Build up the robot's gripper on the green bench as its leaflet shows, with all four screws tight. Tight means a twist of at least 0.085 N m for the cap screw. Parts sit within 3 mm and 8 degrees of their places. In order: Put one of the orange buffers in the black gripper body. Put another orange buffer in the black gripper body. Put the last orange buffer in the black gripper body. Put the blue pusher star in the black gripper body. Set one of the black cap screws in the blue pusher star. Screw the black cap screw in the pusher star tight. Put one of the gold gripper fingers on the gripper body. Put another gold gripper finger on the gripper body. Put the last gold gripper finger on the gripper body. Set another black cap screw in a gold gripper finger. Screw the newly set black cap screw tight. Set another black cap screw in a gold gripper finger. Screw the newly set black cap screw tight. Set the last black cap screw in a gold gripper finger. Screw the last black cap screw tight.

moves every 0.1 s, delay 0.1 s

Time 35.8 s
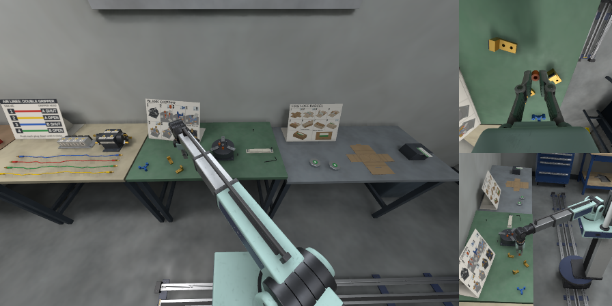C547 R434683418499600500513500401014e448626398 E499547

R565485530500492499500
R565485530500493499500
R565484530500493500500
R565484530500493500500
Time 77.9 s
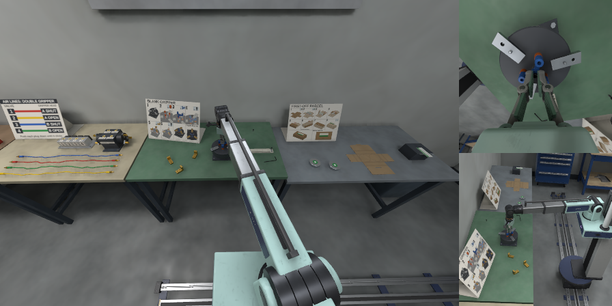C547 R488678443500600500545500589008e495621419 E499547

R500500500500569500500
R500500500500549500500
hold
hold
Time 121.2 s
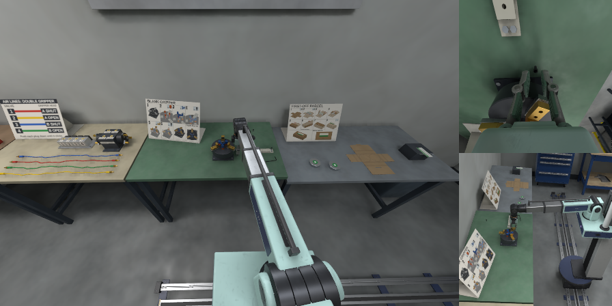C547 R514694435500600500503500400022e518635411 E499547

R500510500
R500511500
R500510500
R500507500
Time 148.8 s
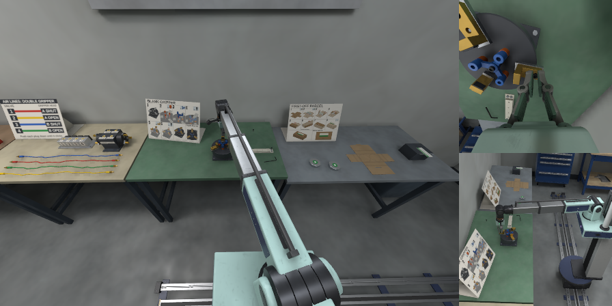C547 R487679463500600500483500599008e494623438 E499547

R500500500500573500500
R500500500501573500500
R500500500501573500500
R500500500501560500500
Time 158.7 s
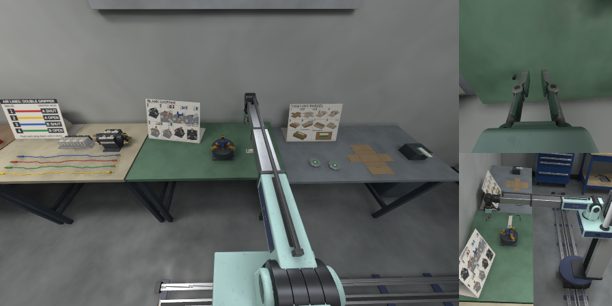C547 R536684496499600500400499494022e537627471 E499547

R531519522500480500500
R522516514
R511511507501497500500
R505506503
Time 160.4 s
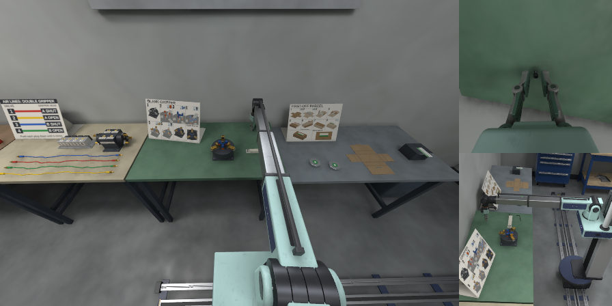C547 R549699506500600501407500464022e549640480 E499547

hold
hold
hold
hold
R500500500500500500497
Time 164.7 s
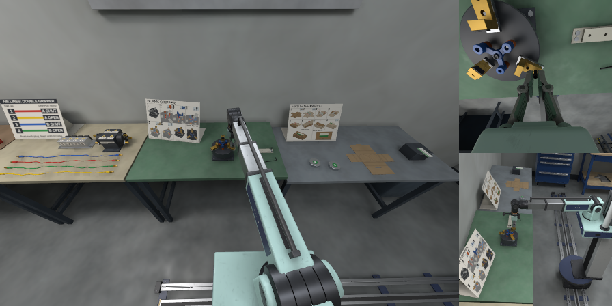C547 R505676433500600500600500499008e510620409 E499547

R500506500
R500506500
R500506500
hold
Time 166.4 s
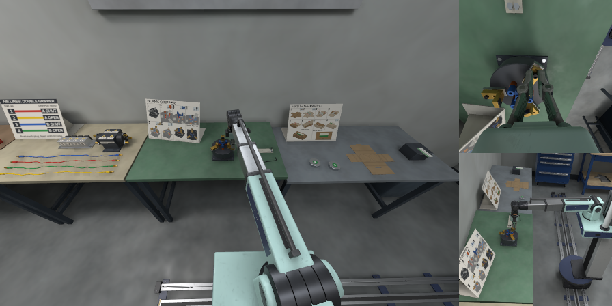C547 R505679433500600500488500401008e510622409 E499547

R501501500500570500500
R501501500500570500500
R500501500500570500500
R500501500500570500500
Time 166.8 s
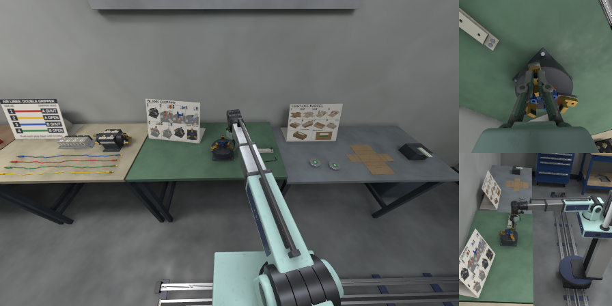C547 R505679433500600500424500435008e510622409 E499547

R500501500500571500500
R500501500500571501500
R500501500500571501500
R500501500500570500500
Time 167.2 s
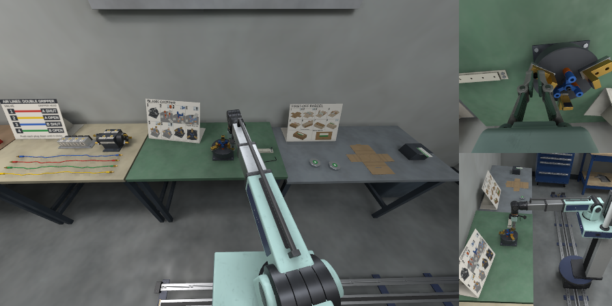C547 R505679434500600500403500524008e510622409 E499547

R500501500500570500500
R500501500500570500500
R500501500500570500500
R500501500500570500500
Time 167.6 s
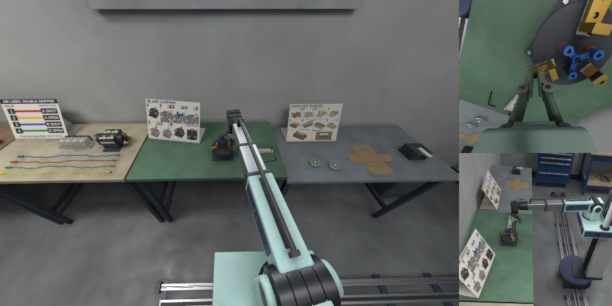C547 R505679433500600500453500588008e510622409 E499547

R500500500500570500500
R500500500501571500500
R500500500501571500500
R500500500501571500500
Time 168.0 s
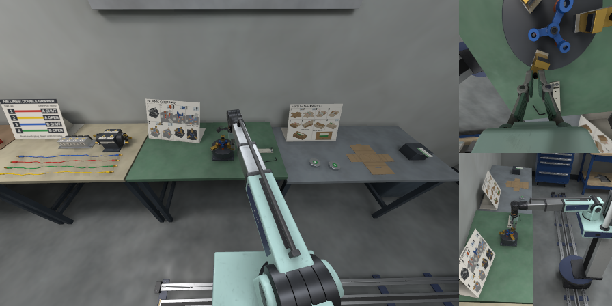C547 R505679433500600500534500594008e510622409 E499547

R500500500500570500500
R500500500500566500500
R500500500500547500500
hold
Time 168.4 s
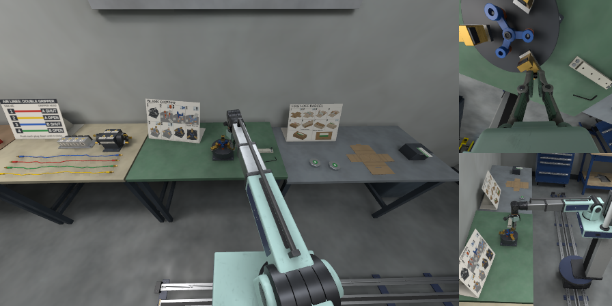C547 R505679433500600500587500549008e510622409 E499547

hold
hold
hold
R500500500500500500505
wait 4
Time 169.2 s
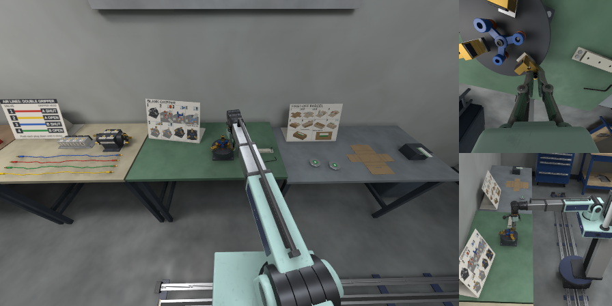C547 R505679433500600500593500537008e510622409 E499547

hold
hold
hold
R500500500500487500500
R500500500500464500500
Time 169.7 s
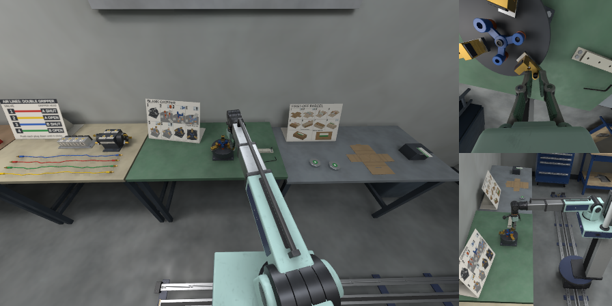C547 R505679433500600500593500538013e510622409 E499547

R500500500500443500500
R500500500500431500500
R500500500500428500500
R500500500500427500500
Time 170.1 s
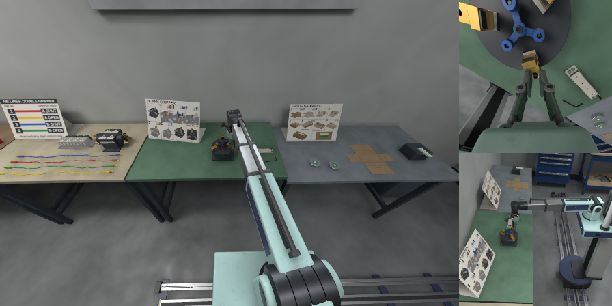C547 R505679433500600500560500580013e510622409 E499547

R500500500500427500500
R500500500500427500500
R500500500500427500500
R500500500500427500500
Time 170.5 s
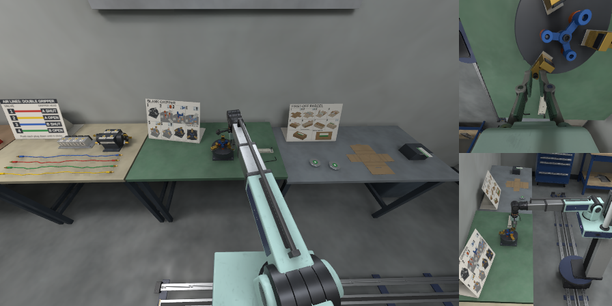C547 R505679433500600500477500597013e510622409 E499547

R500500500499427500500
R500500500499427500500
R500500500500427500500
R500500500500427500500
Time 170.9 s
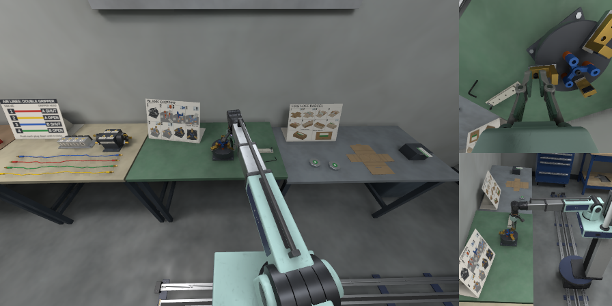C547 R505679433500600500406500535013e510622409 E499547

R500500500500427500500
R500500500500427500500
R500500500500427500500
R500500500500427500500
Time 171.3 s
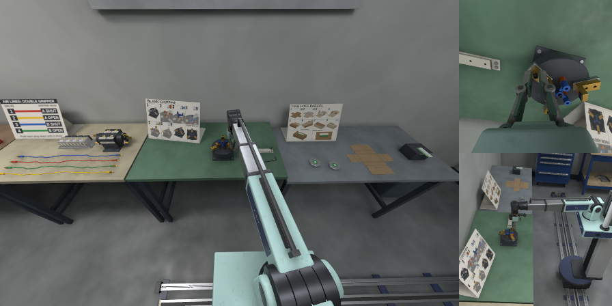C547 R505679433500600500413500450013e511622409 E499547

R500500500500427500500
R500500500500427500500
R500500500500428500500
R500500500500428500500
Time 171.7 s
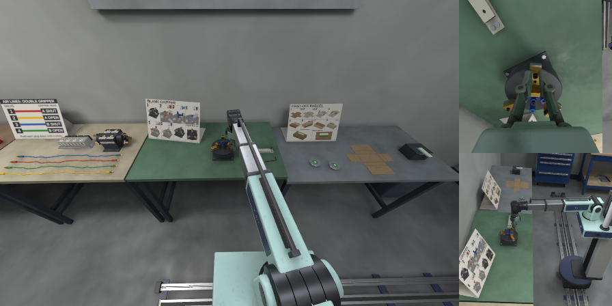C547 R504677432500600500481500402013e509621408 E499547

R500500500500427500500
R500500500500427500500
R500500500500440500500
R500500500501463500500
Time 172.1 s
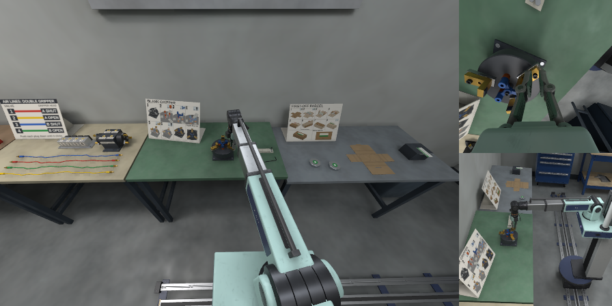C547 R505679433500600500555500417013e510622409 E499547

R500500500501485500494
hold
R500500500500500500500
R500500500
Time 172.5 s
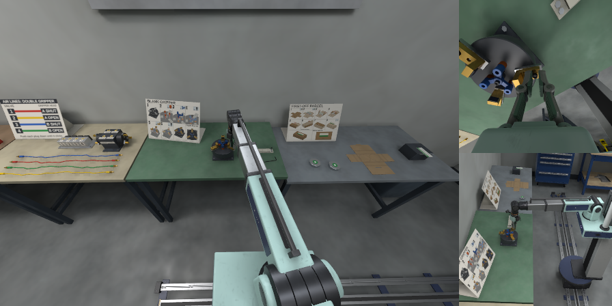C547 R505679433500600501579500439008e510622409 E499547

hold
R500500500500500500497
R500500500500513500500
R500500500500536500500
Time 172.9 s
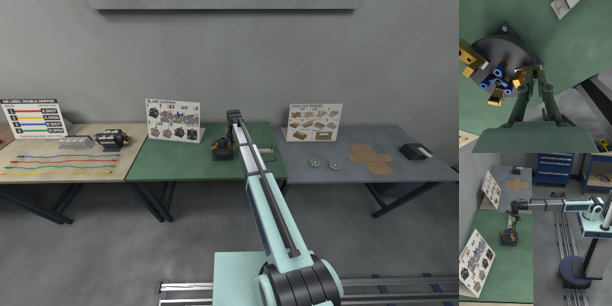C547 R505679433500600500577500436008e510622409 E499547

R500500500500558500500
R500500500500569500500
R500500500500572500500
R500500500500573500500
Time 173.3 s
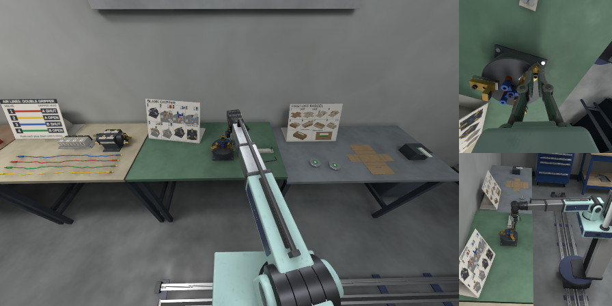C547 R505679433500600500525500403008e510622409 E499547

R500500500500573500500
R500500500500573501500
R500500500500573501500
R500500500500573500500
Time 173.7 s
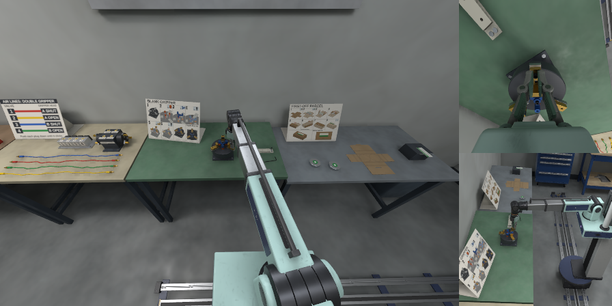C547 R505679433500600500433500426008e510622409 E499547

R500500500500573500500
R500500500500573500500
R500500500500573500500
R500500500500573500500
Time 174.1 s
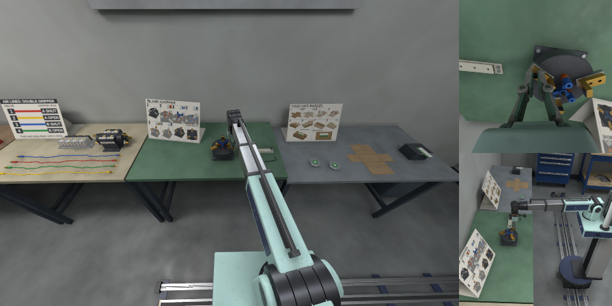C547 R505679433500600500400500504008e510622409 E499547

R500500500500573500500
R500500500500573500500
R500500500500573500500
R500500500500573500500
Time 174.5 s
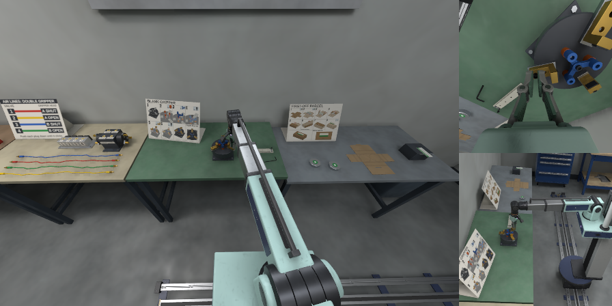C547 R505679433500600500430500572008e510622409 E499547

R500500500500573500500
R500500500500573500500
R500500500500573500500
R500500500501573500500
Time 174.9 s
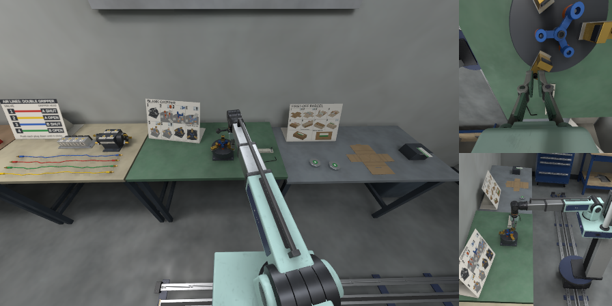C547 R505679433500600500510500599008e510622409 E499547

R500500500501573500500
R500500500500573500500
R500500500500560500500
R500500500500537500500
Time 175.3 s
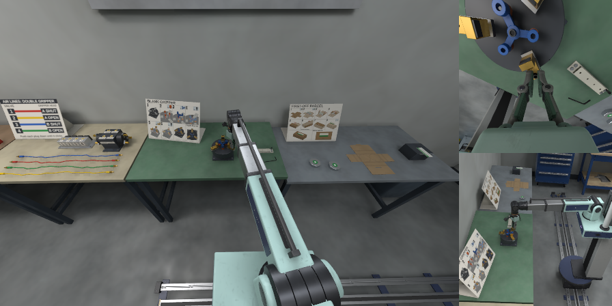C547 R505679433500600500587500549008e510622409 E499547

hold
hold
hold
hold
R500500500500500500505
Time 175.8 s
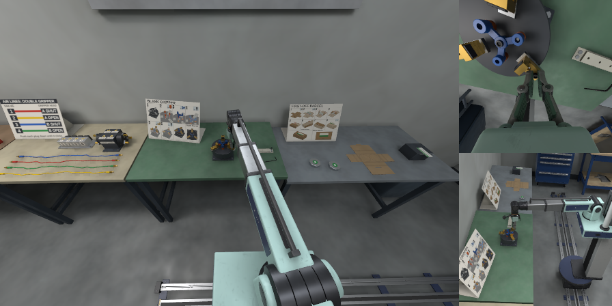C547 R505679433500600500593500537008e510622409 E499547

hold
hold
hold
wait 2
R500500500500487500500
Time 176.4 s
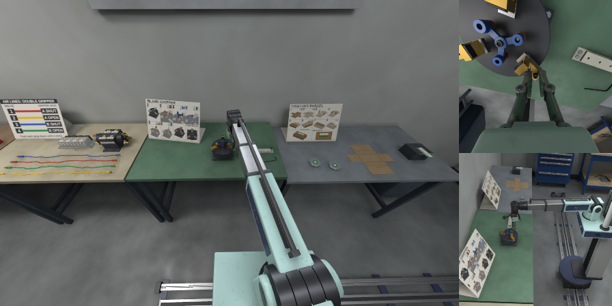C547 R504678432500600500594500535013e509621408 E499547

R500500500500463500500
R500500500500442500500
R500500500500431500500
R500500500500428500500
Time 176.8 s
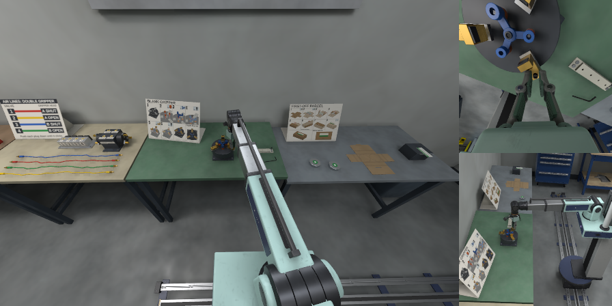C547 R505679433500600500568500573013e510622409 E499547

R500500500500427500500
R500500500500427500500
R500500500500427500500
R500500500500427500500
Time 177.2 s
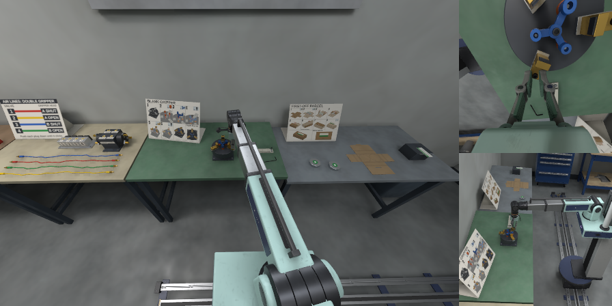C547 R505679433500600500488500599013e510622409 E499547

R500500500500427500500
R500500500500427500500
R500500500500427500500
R500500500500427500500
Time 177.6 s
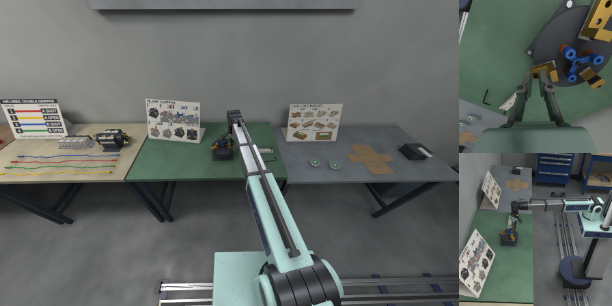C547 R505679433500600500416500554013e510622409 E499547

R500500500500427499500
R500500500500427499500
R500500500500427500500
R500500500500428500500
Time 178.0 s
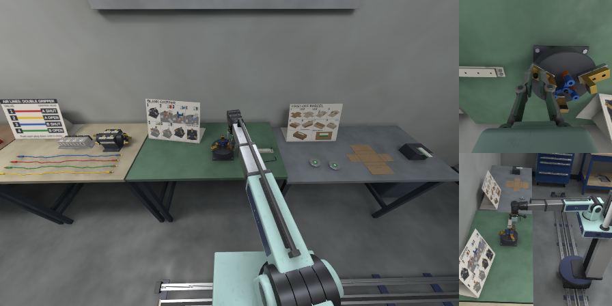C547 R505679433500600500404500470013e510622409 E499547

R500500500500428500500
R500500500500427500500
R500500500500427500500
R500500500500427500500
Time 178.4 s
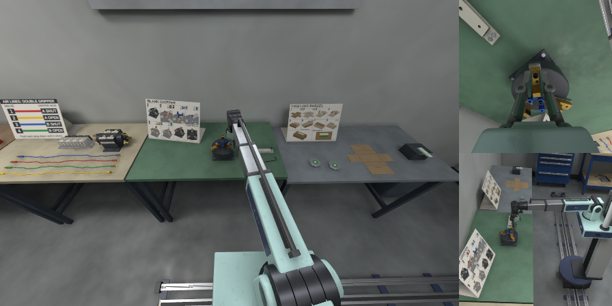C547 R505679433500600500461500408013e510622409 E499547

R500500500500427500500
R500500500500427500500
R500500500500427500500
R500500500500440500500
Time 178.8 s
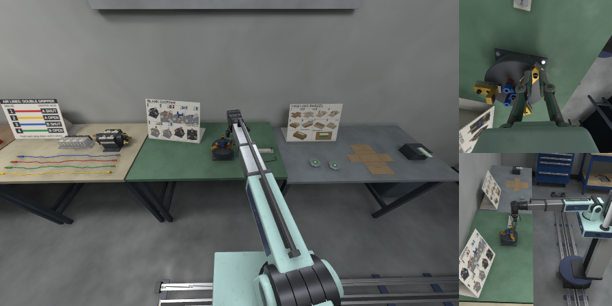C547 R505679433500600500536500407013e510622409 E499547

R500500500500463500500
R500500500500485500494
hold
hold
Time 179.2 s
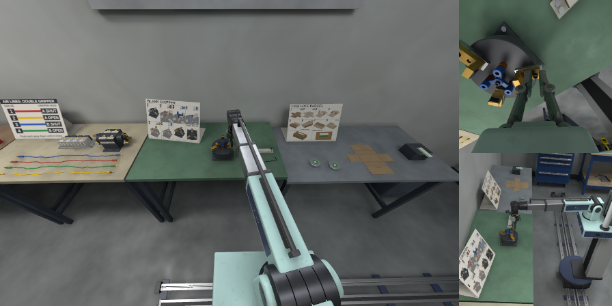C547 R505679433500600500579500438013e510622409 E499547

hold
hold
hold
R500500500500513500497
R500500500500536500500
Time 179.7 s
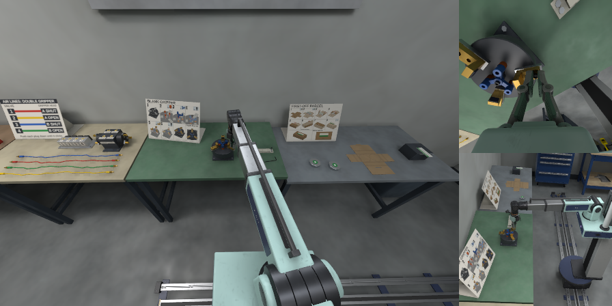C547 R505679433500600500579500438008e510622409 E499547

R500500500500557500500
R500500500500569500500
R500500500500572500500
R500500500500573500500
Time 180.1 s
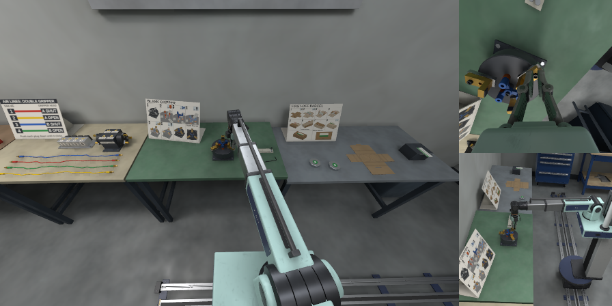C547 R505679433500600500524500403008e511623409 E499547

R500500500500573500500
R500500500500573500500
R500500500500573500500
R500500500500573500500
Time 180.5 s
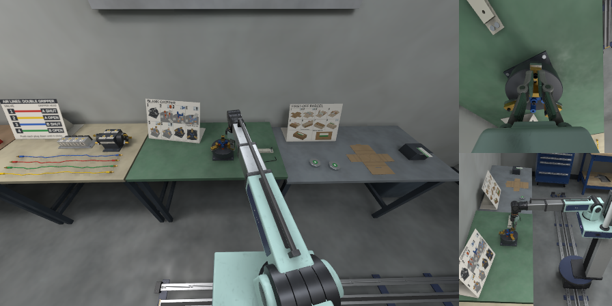C547 R505679433500600500441500419008e510623409 E499547

R500500500500573500500
R500500500500573500500
R500500500500573500500
R500500500500573500500
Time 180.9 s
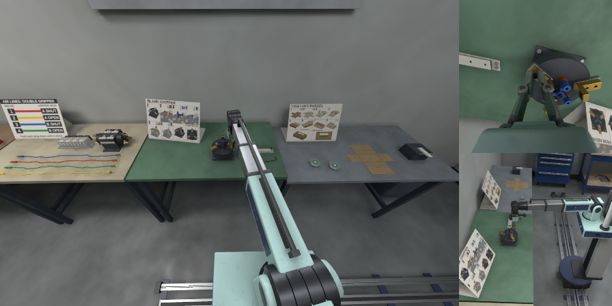C547 R505679433500600500400500493008e510623409 E499547

R500500500500573500500
R500500500500573500500
R500500500500573500500
R500500500500573500500
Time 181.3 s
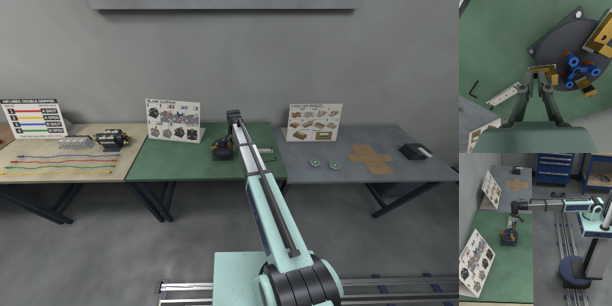C547 R505679433500600500423500564008e510623409 E499547

R500500500500572500500
R500500500500572500500
R500500500500573500500
R500500500501573500500
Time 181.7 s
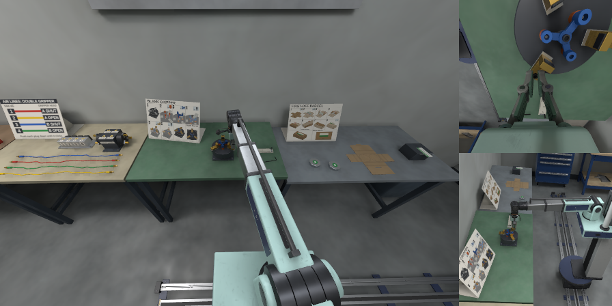C547 R505679433500600500499500600008e510623409 E499547

R500500500501573500500
R500500500501573500500
R500500500500560500500
R500500500500537500500
